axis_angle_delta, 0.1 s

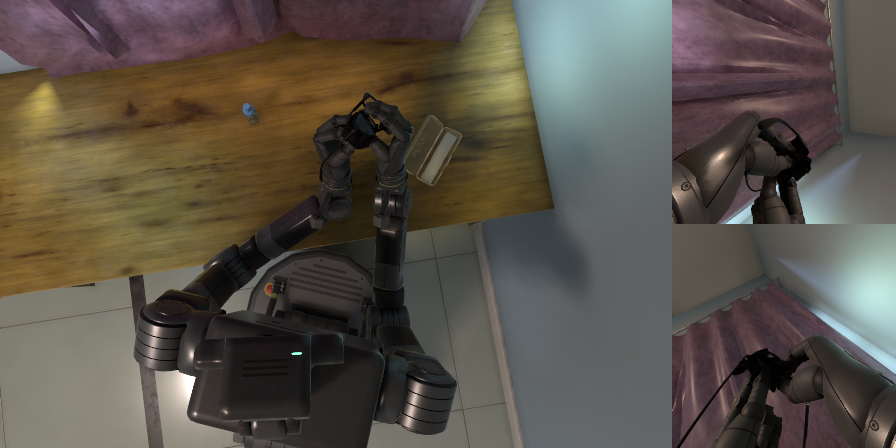R 484 -22 402, 43 79 43, 44 -60 67, 0, tips 16 42 122, 22 57 125, 6 56 124, -10 43 56, -22 42 51. L 451 -9 412, 38 -53 75, -45 -82 -35, 0, tips 12 -36 126, 25 -48 125, 7 -51 128, -10 -43 56, -22 -42 51. Base. Camera 186 -44 1313, 9 3 -100, 23 -97 -1

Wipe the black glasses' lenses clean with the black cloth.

right position: 0.0 0.0 0.0; thumb: 0.1 1.4 -0.6; index: -0.1 -0.8 -0.3; middle: 0.0 -0.7 -0.3; ring: 0.0 -0.1 0.1; little: 0.0 0.0 0.0
left position: 0.1 -0.8 -0.5; rotation: 0.58 0.37 0.72 3.9; thumb: 0.3 -1.8 -0.5; index: -0.3 0.7 -0.2; middle: -0.2 1.0 -0.5; ring: 0.0 0.0 0.0; little: 0.0 0.0 0.0
base: 0.0 0.0 0.0
